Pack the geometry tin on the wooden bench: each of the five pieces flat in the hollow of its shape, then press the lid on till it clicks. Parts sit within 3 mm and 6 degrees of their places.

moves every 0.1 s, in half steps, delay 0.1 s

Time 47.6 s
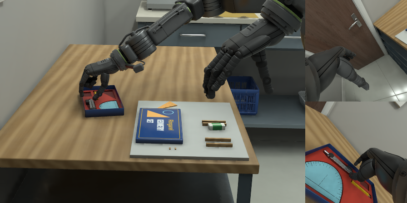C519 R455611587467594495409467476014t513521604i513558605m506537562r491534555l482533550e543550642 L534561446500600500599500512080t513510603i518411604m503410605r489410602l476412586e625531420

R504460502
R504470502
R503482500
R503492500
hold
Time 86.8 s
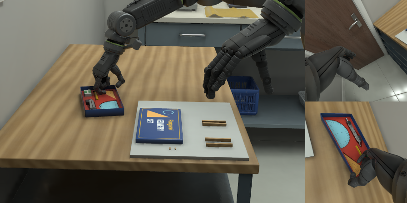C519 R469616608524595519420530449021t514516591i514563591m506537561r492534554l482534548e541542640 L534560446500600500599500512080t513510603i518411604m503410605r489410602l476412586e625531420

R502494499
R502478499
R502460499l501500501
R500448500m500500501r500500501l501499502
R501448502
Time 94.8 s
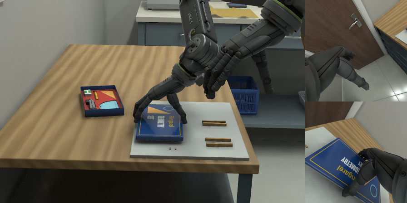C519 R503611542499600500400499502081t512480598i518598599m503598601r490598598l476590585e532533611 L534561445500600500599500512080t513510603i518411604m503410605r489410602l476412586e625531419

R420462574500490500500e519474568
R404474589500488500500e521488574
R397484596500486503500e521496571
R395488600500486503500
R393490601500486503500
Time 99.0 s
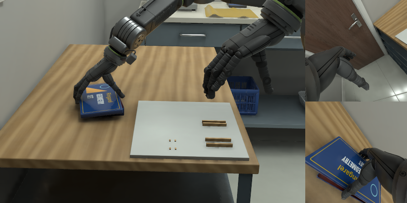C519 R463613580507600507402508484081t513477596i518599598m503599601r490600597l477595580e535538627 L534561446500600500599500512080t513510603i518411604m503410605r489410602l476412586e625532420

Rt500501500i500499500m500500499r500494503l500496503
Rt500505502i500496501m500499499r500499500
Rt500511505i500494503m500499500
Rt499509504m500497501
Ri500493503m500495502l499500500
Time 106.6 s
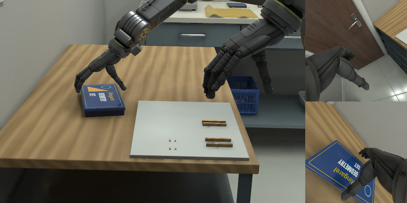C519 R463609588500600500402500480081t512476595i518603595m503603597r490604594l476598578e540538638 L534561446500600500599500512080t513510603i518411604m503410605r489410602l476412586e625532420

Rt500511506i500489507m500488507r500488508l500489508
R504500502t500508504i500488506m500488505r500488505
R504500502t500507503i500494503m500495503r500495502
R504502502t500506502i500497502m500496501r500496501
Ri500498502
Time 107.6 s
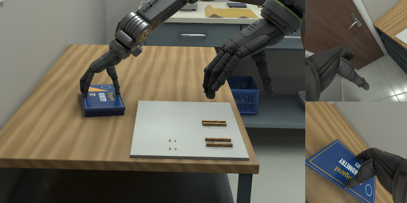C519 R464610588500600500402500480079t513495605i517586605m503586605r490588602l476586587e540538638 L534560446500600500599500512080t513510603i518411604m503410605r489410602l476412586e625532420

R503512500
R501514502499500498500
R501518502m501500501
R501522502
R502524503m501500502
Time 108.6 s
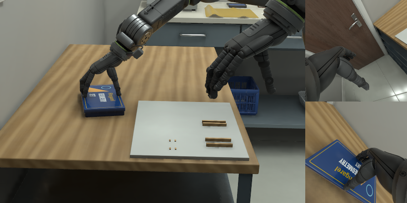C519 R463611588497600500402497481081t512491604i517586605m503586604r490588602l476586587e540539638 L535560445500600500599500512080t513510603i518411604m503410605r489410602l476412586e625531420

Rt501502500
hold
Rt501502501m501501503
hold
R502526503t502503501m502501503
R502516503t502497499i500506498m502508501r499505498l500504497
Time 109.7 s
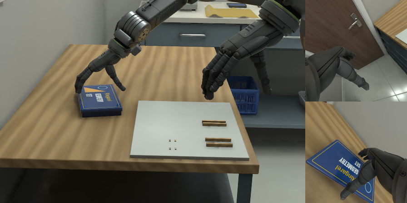C519 R463606588500600500402500481081t514476595i518601597m505606598r489600596l476598578e541536639 L533561446501600500599499512080t513510603i518411604m503410605r489410602l476412586e625531420

R508422501t499502501m499496500l500501499e509464506
R506438501
R500462500
R500478500
hold
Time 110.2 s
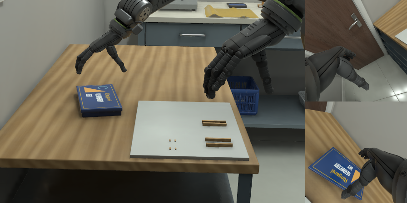C519 R464595588500600500402500481081t513478596i518601597m504602598r489602595l476598577e543531640 L533561446500600500599499512080t513510603i518411604m503410605r489410602l476412586e625531420

hold
hold
hold
hold
hold
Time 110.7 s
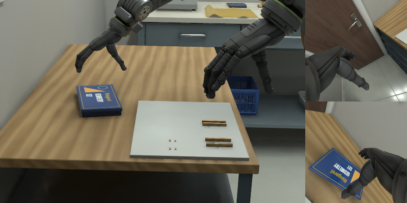C519 R464594588500600500402500481081t513478596i518601597m504602598r489602595l476598577e543531640 L534560446500600500599500512080t513510603i518411604m503410605r489410602l476412586e625532420

hold
hold
hold
hold
hold
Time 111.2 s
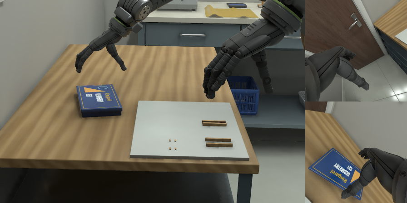C519 R464594588500600500402500481081t513478596i518601597m504602598r489602595l476598577e543531640 L534560446500600500599500512080t513510603i518411604m503410605r489410602l476412586e625532420

done
